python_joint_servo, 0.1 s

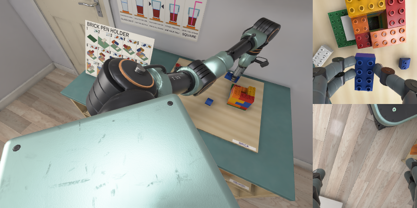R joints -27 19 100 17 -72 -67, 249 -332 609, 0 0 -100, 34 94 0, 126, tips 0 -75 146, 12 74 147, -12 74 147. L joints 52 22 55 14 -109 18, 622 433 931, -1 0 -100, -86 -51 1, 25, tips 0 21 144, 12 -21 146, -12 -21 146. Torso joints 703. Base. Head 71 55. Camera 77 68 1453, 19 54 -82, 94 -33 0
right.servo_j([-0.479, 0.324, 1.742, 0.302, -1.255, -1.162])
right.gripper.move(0.126)
right.move_thumb(0.000, -0.075, 0.146)
right.move_index(0.012, 0.074, 0.147)
right.move_middle(-0.012, 0.074, 0.147)
left.servo_j([0.909, 0.380, 0.962, 0.241, -1.904, 0.311])
left.gripper.move(0.025)
left.move_thumb(0.000, 0.021, 0.144)
left.move_index(0.012, -0.021, 0.146)
left.move_middle(-0.012, -0.021, 0.146)
torso.move(0.703)
base.move(0.000, 0.000, 0.000)
head.move(1.235, 0.968)

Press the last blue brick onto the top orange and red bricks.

right.servo_j([-0.480, 0.325, 1.743, 0.303, -1.255, -1.162])
left.servo_j([1.033, 0.287, 0.771, 0.151, -1.827, 0.509])
left.gripper.move(0.010)
left.move_thumb(0.000, -0.009, 0.129)
left.move_index(0.012, 0.006, 0.135)
left.move_middle(-0.012, 0.003, 0.136)
